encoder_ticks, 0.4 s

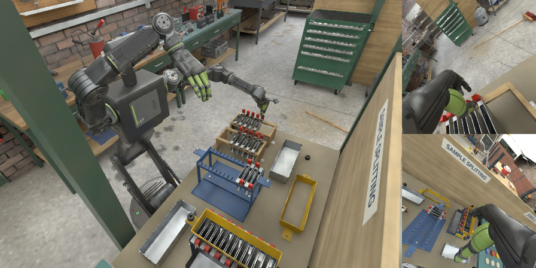R joints 143 11 -89 73 -76 98 -116, 427 9 625, 0 0 -100, 100 0 0, 96, tips 15 -12 123, 21 106 124, 4 106 125, -13 107 122, -28 104 102. L joints 55 74 -63 78 46 -88 101, 425 635 149, 0 -1 -100, 10 -99 1, 14, tips 15 -27 124, 15 -67 125, 7 -43 74, -10 -41 66, -21 -39 59. Torso joints 453. Base. Camera 892 -489 1024, -50 55 -67, 77 64 -5
3672,2172,1033,2883,1181,3162,724,96,15,-12,123,21,106,124,4,106,125,-13,107,122,-28,104,102,2671,2893,1335,2936,2573,1048,3202,14,15,-27,124,15,-67,125,7,-43,74,-10,-41,66,-21,-39,59,453,0,0,2048

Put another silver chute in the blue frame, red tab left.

3672,2172,1033,2883,1181,3162,724,96,15,-12,123,21,106,124,4,106,125,-13,107,122,-28,104,102,2654,2875,1329,2916,2562,1063,3218,14,15,-26,125,15,-67,125,6,-44,75,-10,-41,66,-21,-39,59,453,0,0,2048
